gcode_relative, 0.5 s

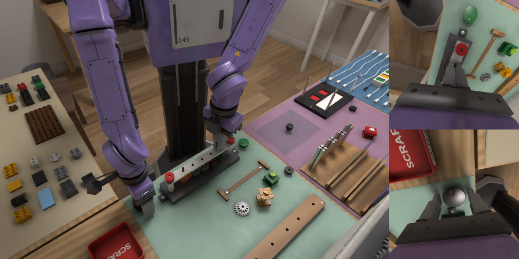R 489 -290 824, 0 0 -100, -94 -33 0, 64. L 420 -45 892, 0 0 -100, 88 48 0, 4. Base. Camera 829 -254 1404, -67 22 -71, 31 95 0

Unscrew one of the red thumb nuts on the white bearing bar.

T2 G91 G1 X0.1 Y-0.1 Z-2.3 A0.0 B0.0 C0.0 S0.0
